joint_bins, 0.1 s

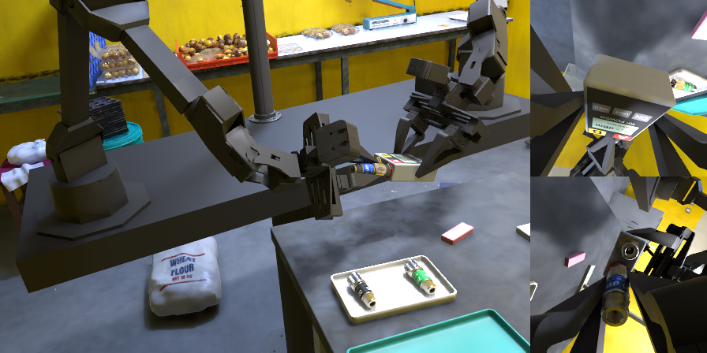R joints 35 24 112 103 53 -84, 380 -57 933, 1 95 -31, -63 25 73, 20. L joints 45 23 100 62 36 -91, 363 23 913, 1 -74 -67, 100 0 1, 54. Camera 900 -416 1245, -84 30 -45, 38 92 -10

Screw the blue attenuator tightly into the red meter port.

128 128 128 128 128 169 58 128 128 128 128 128 128 171
